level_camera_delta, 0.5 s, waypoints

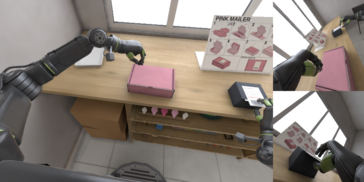R 542 492 291, 36 46 81, 18 -89 42, 22, tips 15 28 124, 23 65 125, 6 63 125, -10 40 66, -21 39 60. L 15 411 481, 33 94 10, -89 34 -29, 0, tips 15 -43 124, 23 -53 125, 6 -52 125, -10 -40 66, -21 -39 59. Base. Head 8 53. Camera 1372, 0 80 60, 100 0 0

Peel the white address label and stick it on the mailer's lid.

R500500500500500500487t500505500i500492500m500490500r500500500l501500500 L500500500t500496499i500502499m499504498r500500496l500499496 B500500500 E500499
